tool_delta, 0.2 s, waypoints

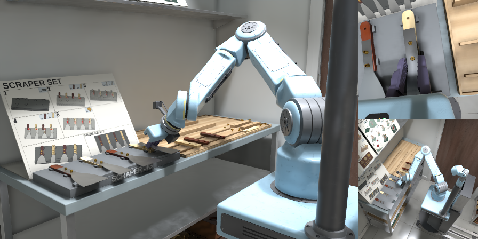R -80 309 1123, -54 71 45, 64 0 77, 20. Base. Camera 363, 0 20 98, 100 0 0

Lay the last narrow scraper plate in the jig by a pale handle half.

R496500504499501501480
